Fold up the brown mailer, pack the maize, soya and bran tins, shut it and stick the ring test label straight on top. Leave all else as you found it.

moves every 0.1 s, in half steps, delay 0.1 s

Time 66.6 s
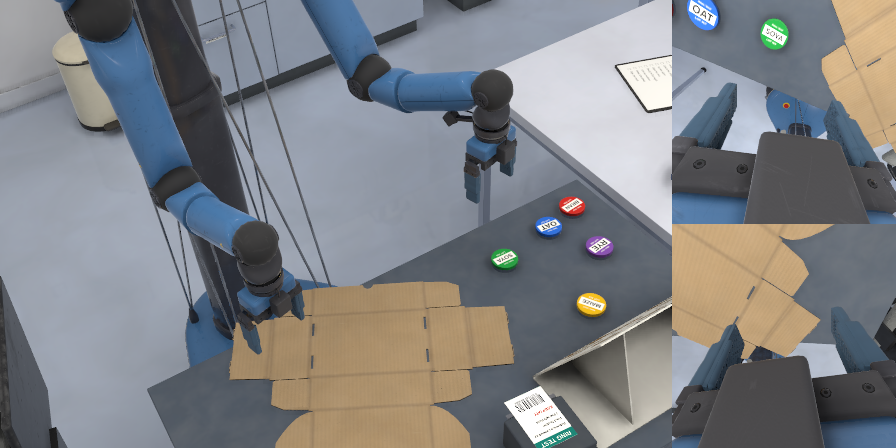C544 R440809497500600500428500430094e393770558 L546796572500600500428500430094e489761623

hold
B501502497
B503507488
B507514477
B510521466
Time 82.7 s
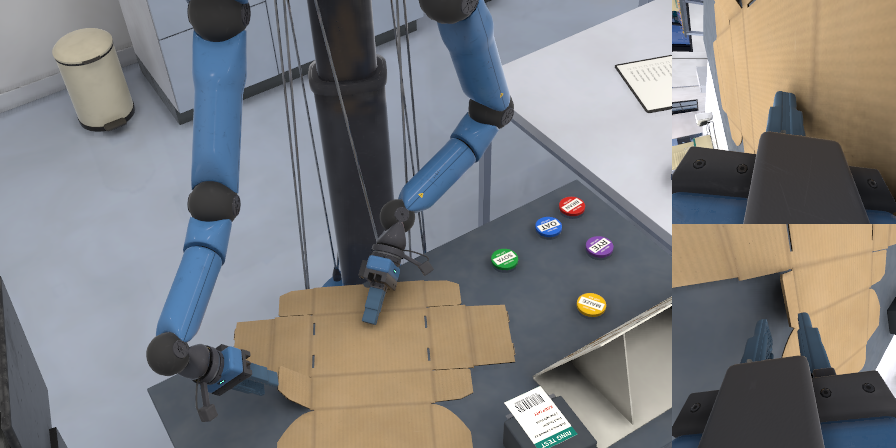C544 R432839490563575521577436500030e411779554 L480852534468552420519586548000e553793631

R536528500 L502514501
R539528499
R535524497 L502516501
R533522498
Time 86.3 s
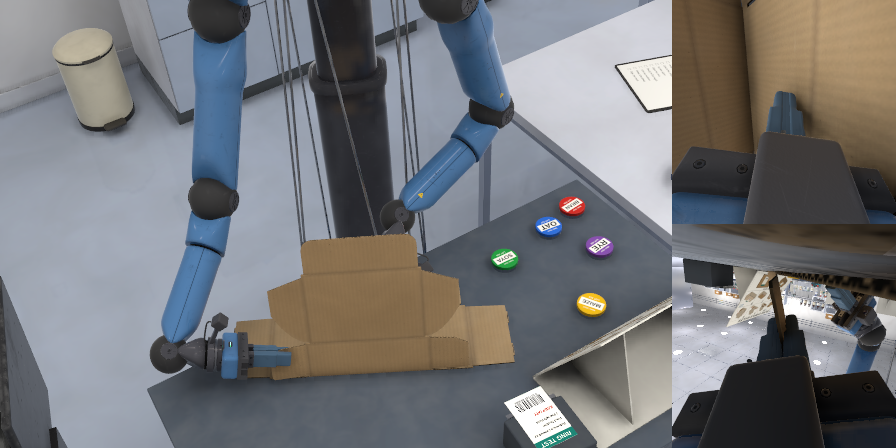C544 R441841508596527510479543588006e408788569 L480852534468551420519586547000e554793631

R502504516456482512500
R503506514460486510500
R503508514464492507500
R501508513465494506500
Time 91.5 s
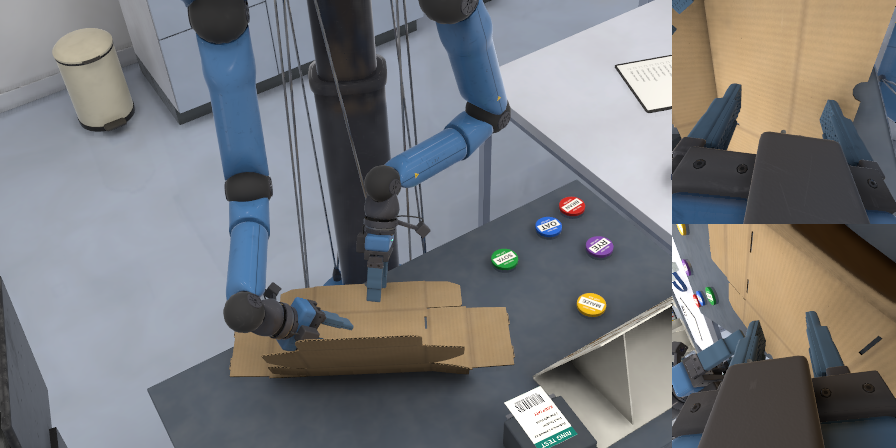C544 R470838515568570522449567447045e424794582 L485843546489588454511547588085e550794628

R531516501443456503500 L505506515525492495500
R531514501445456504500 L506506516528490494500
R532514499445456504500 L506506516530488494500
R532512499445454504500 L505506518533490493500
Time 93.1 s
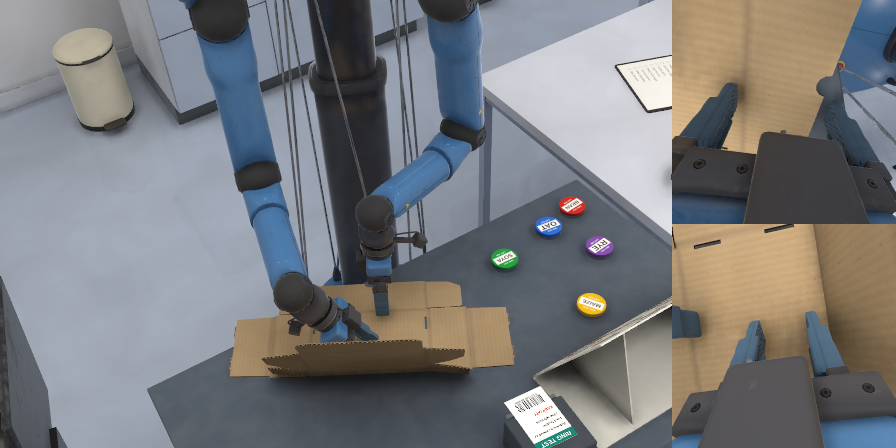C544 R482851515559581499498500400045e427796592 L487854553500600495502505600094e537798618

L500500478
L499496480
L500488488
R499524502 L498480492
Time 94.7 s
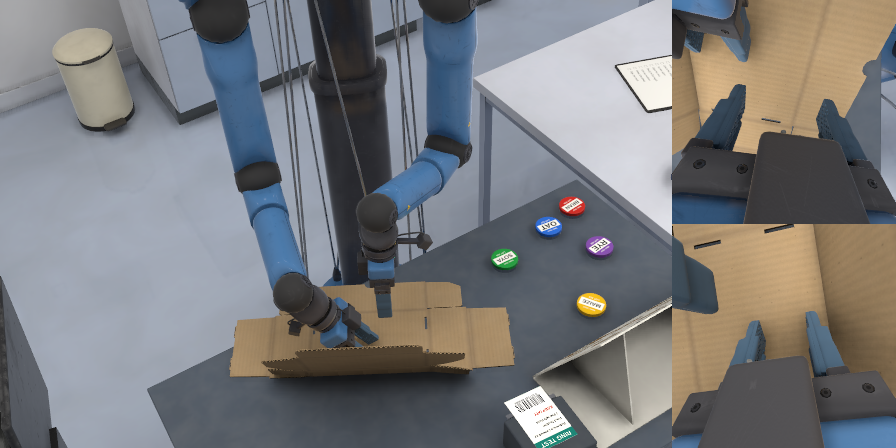C544 R482851515559581499498500400045e426797592 L490838532500600494502506600060e527798604

L509524451
L504530454
L501536458
L499536468
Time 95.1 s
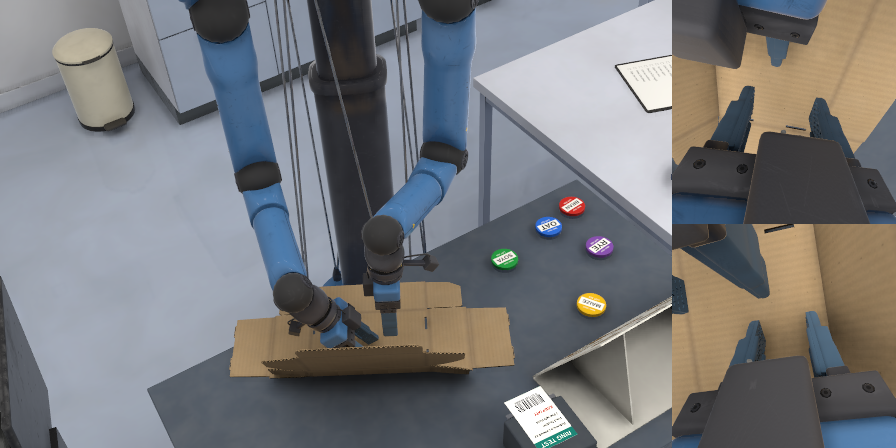C544 R482851515559581499498500400045e426797592 L492844524500600495502505600060e525798598

L499504497
L501468527500500500511
L497458544
L491462549500500500524
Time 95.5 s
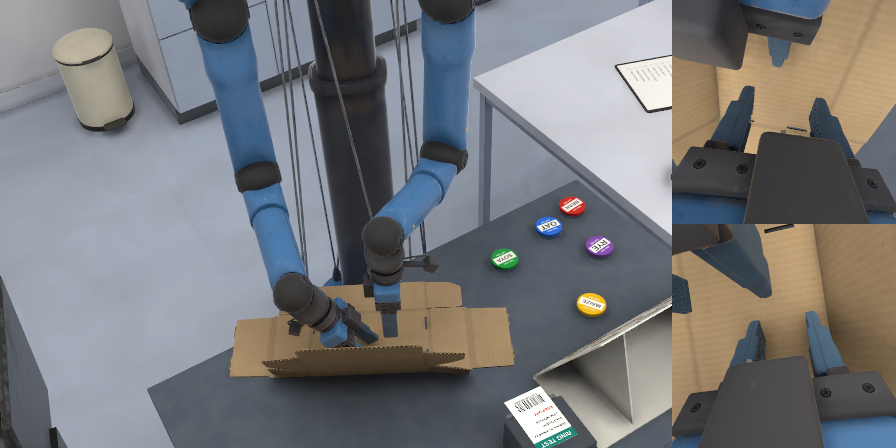C544 R482851515559581499498500400045e426797592 L491840528500600494502506600060e526798601

L490452548499500502500
L495442537498500503521
L523460501500496507500
L556488463502494511500
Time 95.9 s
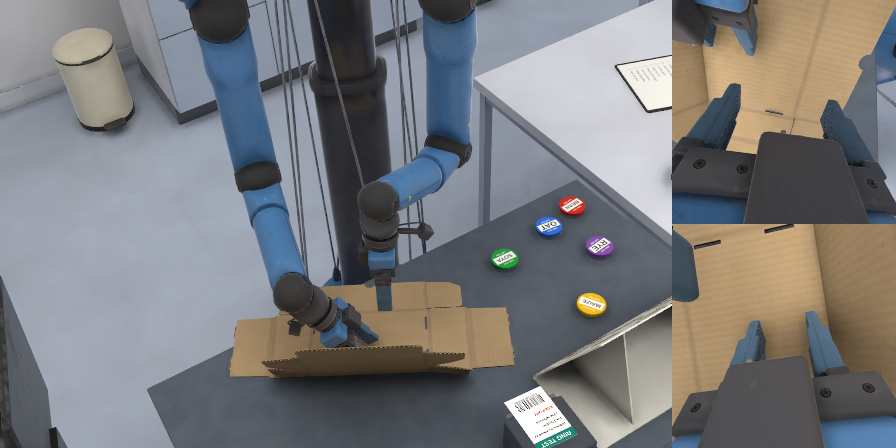C544 R482851515559581499498500400045e426797592 L492829536497600492501508600087e528798606

L577506441506492513500
L585516436506492513500
L587518437505494515500
L588514438506496516503
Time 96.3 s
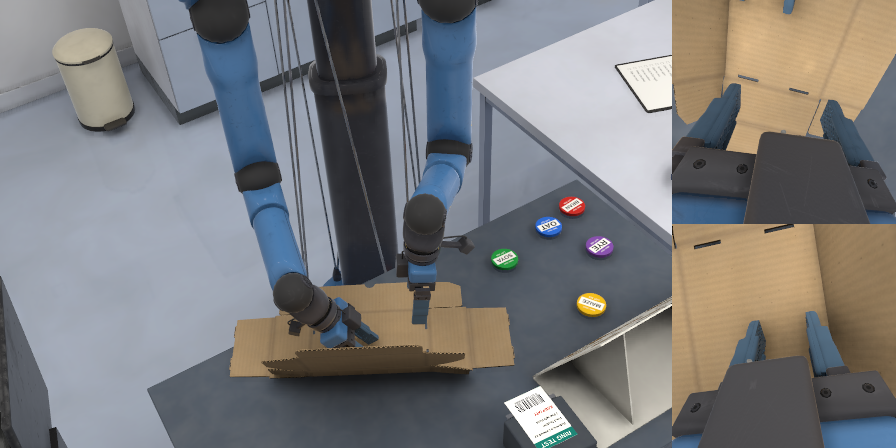C544 R482851515559581499498500400045e426797592 L510832524486599495495504600087e528798601

L590512437506498516500
L584512434504500519500
L569510421504510531500
L551504416502516537500
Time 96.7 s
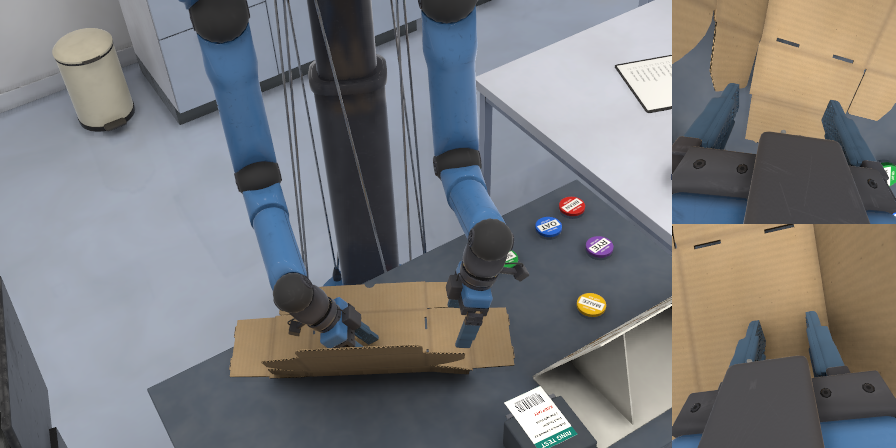C544 R482851515559581499498500400045e426797592 L528834509468595500497499600090e533795586

L527500444499510523500
L509500479
hold
L497502498500500500500
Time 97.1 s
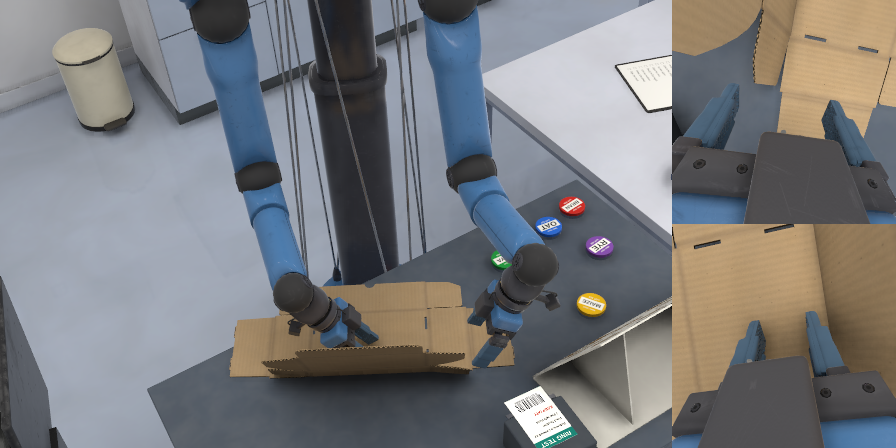C544 R482851515559581499498500400045e426797592 L532833503458591501502500600090e537793578

hold
hold
hold
hold
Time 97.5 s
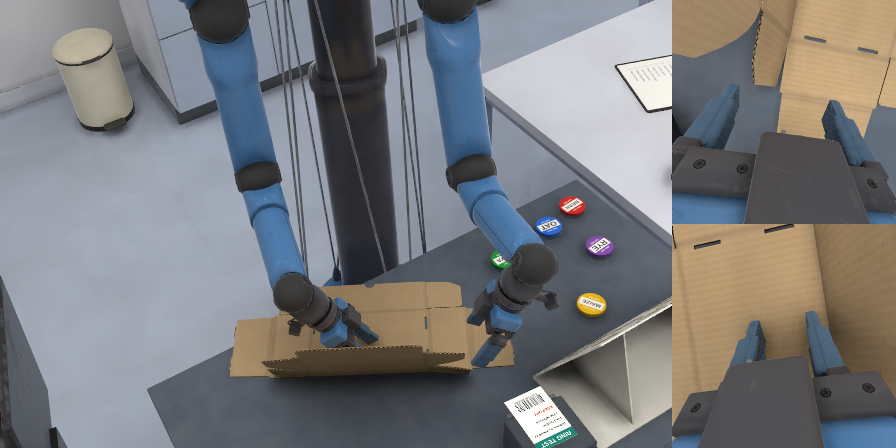C544 R482851515559581499498500400045e426797592 L531833503457591501502500600090e537793578

L501504496
L500504493
hold
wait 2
L483508537500498488500
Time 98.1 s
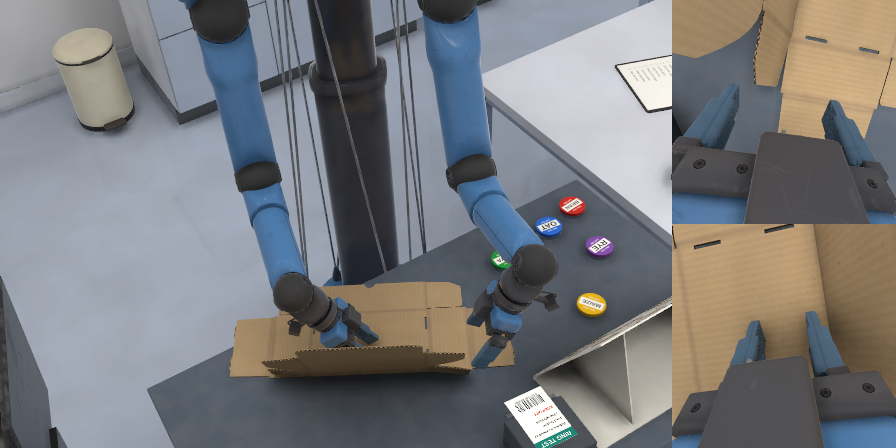C544 R482851515559581499498500400045e426797592 L531834502458591501502500600090e537793578

L462516576503494478500
L446518586503496478500
L437518578502498479503
L431522572502500479500
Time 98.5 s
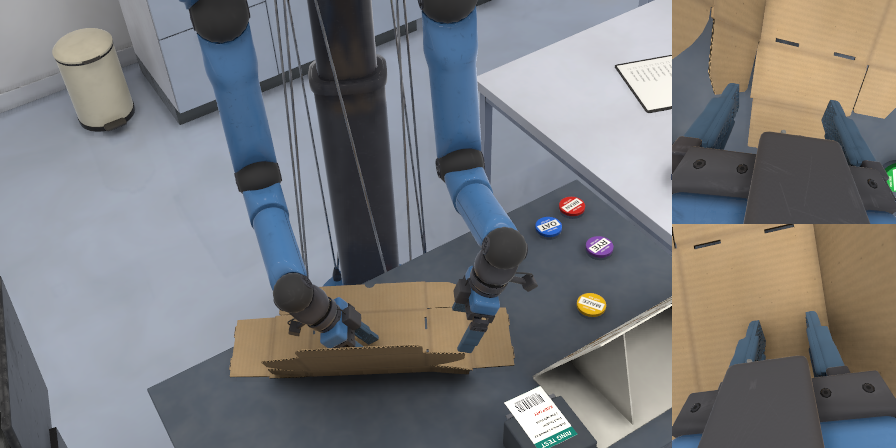C544 R482851515559581499498500400045e426797592 L522836518471596500499499600090e530798597

L429522568500502481504
L429520568499502483500
L430520569497502483500
L430520569497502483500
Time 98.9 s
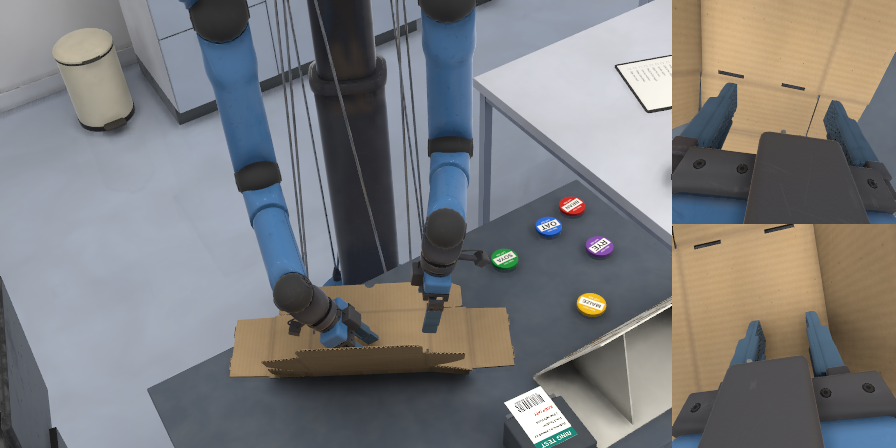C544 R482851515559581499498500400045e426797592 L506841534486599500500500600094e530798612

L430518569497502486500
L432518570496502488500
L437516566493502488500
L460510538497502493500
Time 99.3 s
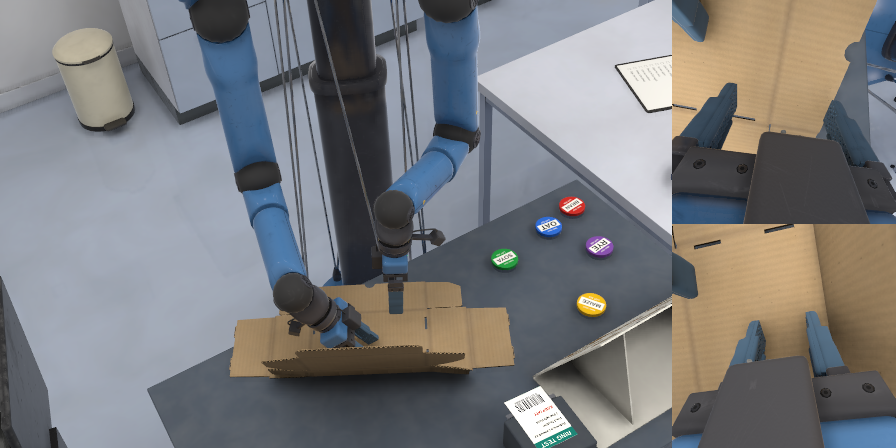C544 R482851515559581499498500400045e426797592 L491844550498600495501505600094e536798618

L486506510
L498502496502500501500
hold
L499506497
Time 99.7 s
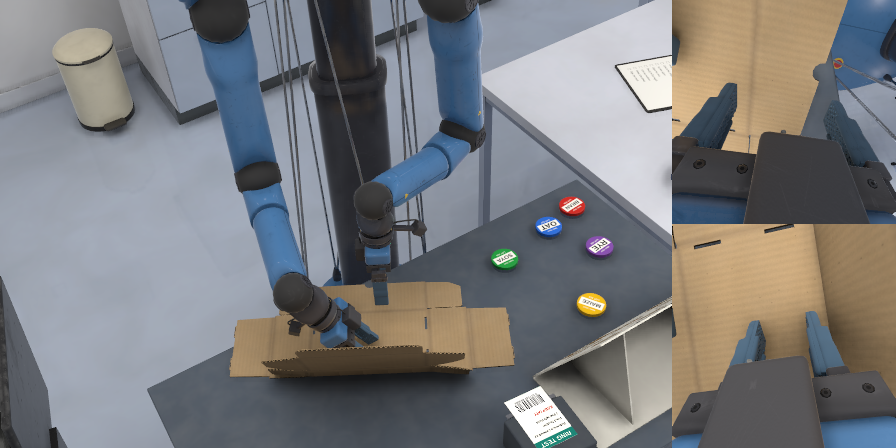C544 R482851515559581499498500400045e426797592 L488845553500600494502506600094e537798618

L499530494
L500550493
L500544493
L500528493
